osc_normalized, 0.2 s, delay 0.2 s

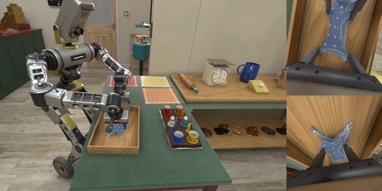R 522 -173 22, -19 37 -91, -89 -46 0, 59. L 457 -68 21, 15 -28 -95, -88 -47 0, 92. Base. Camera 907 -696 543, -38 80 -46, 89 45 4

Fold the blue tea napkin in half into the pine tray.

[-0.004, 0.006, 0.010, 0.002, -0.006, 0.008, 0.03, 0.004, 0.001, 0.012, 0.000, 0.000, 0.000, -0.67, 0.000, 0.000, 0.000]
